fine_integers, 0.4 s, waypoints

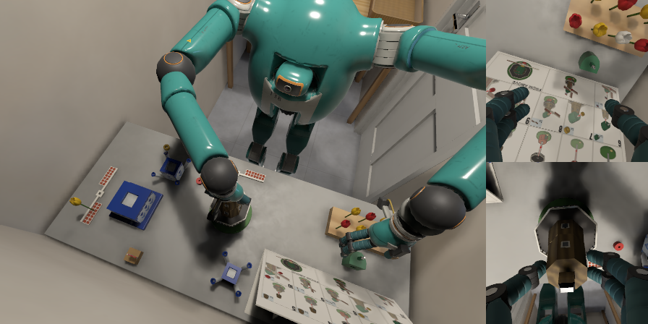R 535 -69 178, -16 0 -99, -2 -100 0, 47, tips 0 -33 146, 12 32 147, -12 31 147. L 563 304 228, 19 2 -98, -24 97 -3, 94, tips 0 56 145, 12 -55 147, -12 -55 147. Base. Camera 737 25 832, -44 -13 -89, -34 94 3
53450,-6878,17835,-31301,299,2567,4732,0,-3270,14560,1152,3199,14662,-1152,3145,14681,56346,30399,22811,-3592,29272,-88,9369,0,5605,14526,1151,-5487,14658,-1152,-5461,14663,0,0,0

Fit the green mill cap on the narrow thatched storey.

54276,-6829,23118,-31289,300,2551,6261,0,-3978,14562,1151,3899,14662,-1151,3946,14681,56312,30434,22856,-3593,29266,-91,9474,0,5628,14523,1152,-5521,14654,-1152,-5458,14657,-1,5,2
